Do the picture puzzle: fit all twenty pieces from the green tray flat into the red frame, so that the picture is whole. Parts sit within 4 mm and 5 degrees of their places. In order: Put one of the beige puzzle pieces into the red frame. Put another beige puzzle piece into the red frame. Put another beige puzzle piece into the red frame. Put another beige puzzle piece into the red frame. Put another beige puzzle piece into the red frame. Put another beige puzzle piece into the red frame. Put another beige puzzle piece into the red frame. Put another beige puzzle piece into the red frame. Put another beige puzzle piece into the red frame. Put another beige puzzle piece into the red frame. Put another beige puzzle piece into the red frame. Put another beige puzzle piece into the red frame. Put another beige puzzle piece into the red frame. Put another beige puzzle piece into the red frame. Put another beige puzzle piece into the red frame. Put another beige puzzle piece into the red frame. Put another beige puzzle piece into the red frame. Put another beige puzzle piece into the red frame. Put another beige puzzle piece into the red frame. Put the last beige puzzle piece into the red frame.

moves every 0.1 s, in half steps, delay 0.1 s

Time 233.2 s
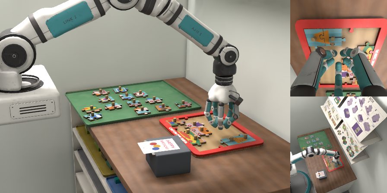C520 R565655594500600500417500555024t500480646i519494647m512516646r488516647l481494646e482537571

R408498598
R408498598501502502500
R407498596501502502500
R407498596501502502500
R408498598501502502500
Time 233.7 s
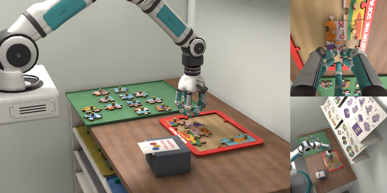C520 R541654620500600499418501557024t500480646i519494646m512516646r488516647l481494646e470528584

R408498598501502502500
R409498595502504499500
R410498597
R407498596501502502500
R409498595
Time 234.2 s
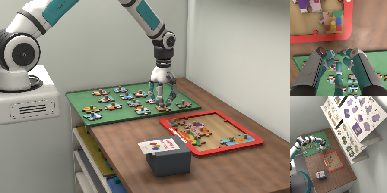C520 R516654647501600500419501559024t500480646i519494646m512516646r488516647l481494646e458524596

R412498593501502502500
R417498589
R429502573502502499500
R444508557502502499500
R464514536501502502500
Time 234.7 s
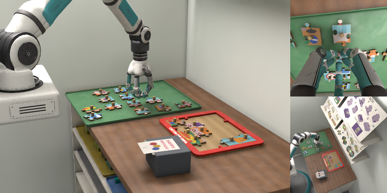C520 R494655671501600499420501560024t500480646i519494646m511516646r488516647l481494646e448526608

R479514520
R490508507
R496502500
hold
hold
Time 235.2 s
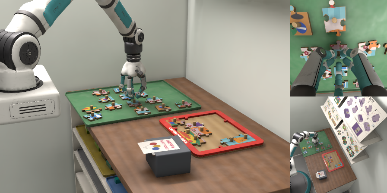C520 R489658677500600500421500561024t500480646i519494646m511516646r489516647l481494646e446529612

R499522498t500501500i499501500m499499500r501498500l501500500
R499540498t500505500i496502500m497496500r503496500l505501500
R499532498
R499506498t500505500i495501500m497496500r503496500l505501500
Rt500505500i495501500m497496500r503495500l505502500
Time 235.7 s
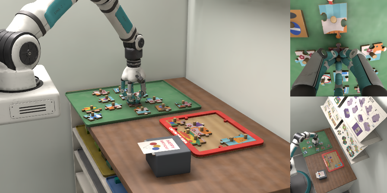C520 R489664677500600499421500561017t500484647i516495647m510513647r490514647l484495647e447533613

Rt500505500i495501500m497496500l505502500
Rt500505500i495502500m497496500r503495500l505502500
Rt500500499i494502499m500499499r500499499l501500499
R499492498t500504498i495502497m496495497r504495497l506502497
R501484497500502500500t500511494i486504491m491487491r509487490l515505491
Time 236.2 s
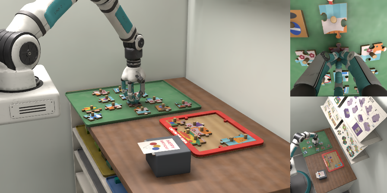C520 R489664677500600500421500561010t500488648i512496648m508510648r492511648l488496648e447532613

R506466490500516500500t500517490i479507484m486481485r515480484l523508484
R515452477500534500500t500518489i477507483m485480483r516479482l524508482
R535456449502554499500t500517489r515479482
R554472424500570500500i478507484l523508483
R564486410500576500500
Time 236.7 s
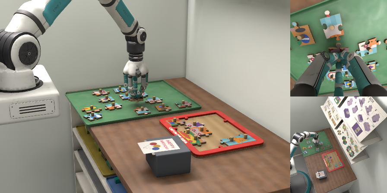C520 R492655672500600500437500578006t500490646i510497646m507509647r493510647l489497646e448526608

R569494405500576500500
R570498402500578500500
R570496402500578500500
R568498403497576499500
R568498403497576499500
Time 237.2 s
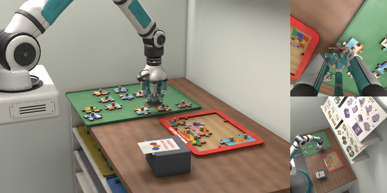C520 R511654647500600501504499600006t500490646i510497646m507509647r493510647l489497646e456522596

R568498403500578500500
R570496402500578500500
R570498402499576498500
R568498403499576498500
R568498403500578500500
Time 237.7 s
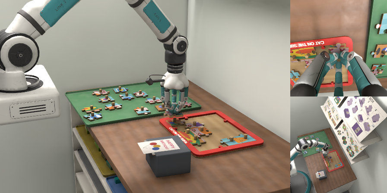C520 R530654622500600500569500573006t500490646i510497646m507509647r493510647l489497646e465522584

R568498403500578500500
R570498402499576498500
R570498402497576499500
R568500403500578500500
R567500406500576500500
